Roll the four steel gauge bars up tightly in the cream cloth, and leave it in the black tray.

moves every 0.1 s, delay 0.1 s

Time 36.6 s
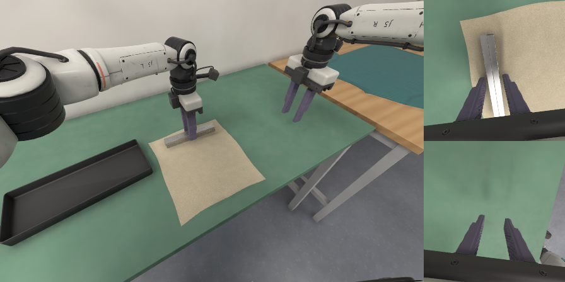C548 R567597364498600499544500410040e600516297 L485609357500600500546500411035e443532295

R462502493497510509500 L526480494503510491500e489486497
R460502493497510509500 L532488492504512489500
R462502493497510509500 L533493492504512488500
R466501494497509509500e495501503 L530496492503511489500
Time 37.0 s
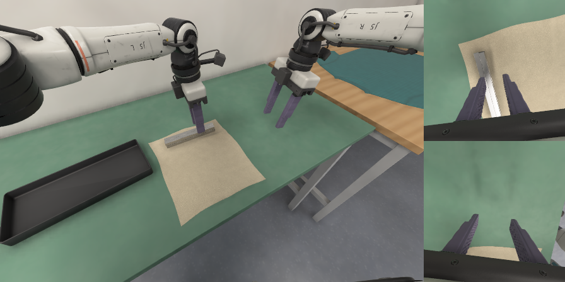C548 R549598361483598496529501404064e597519299 L497600354514599504531500405035e438526295

R473501495497506507500 L525497493503509491500
R486500497499503504500 L514498496502505495500
R496500500
L501500500
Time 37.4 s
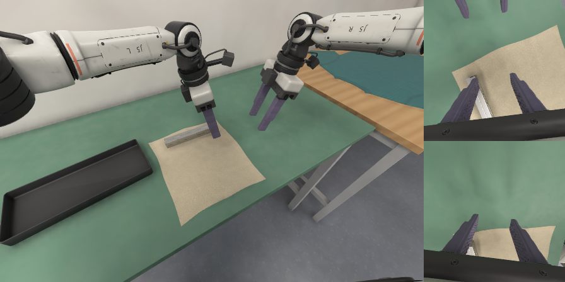C548 R540599359475597495521500402064e596519300 L505599352525597506521501402064e436527295

hold
hold
hold
B501500504
B503500518
